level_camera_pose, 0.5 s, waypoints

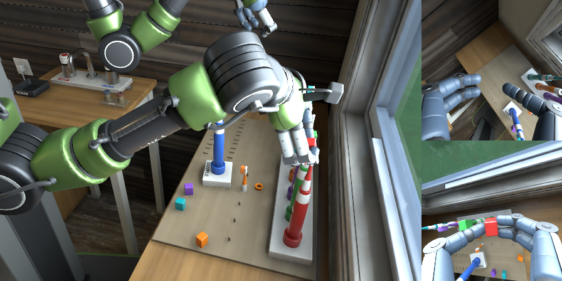R 173 338 433, 52 85 7, -28 24 -93, 14, tips 0 -16 130, 12 15 130, -12 15 130. L 127 275 842, 29 90 34, 52 15 -84, 33, tips 0 25 129, 12 -25 130, -12 -25 131. Base. Camera 623, 1 60 80, 100 -1 0
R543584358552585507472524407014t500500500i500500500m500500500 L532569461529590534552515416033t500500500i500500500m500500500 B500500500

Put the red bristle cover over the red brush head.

R545586359552585507472525407000t500505497i500496498m500496498 L532569461529590534553514416033
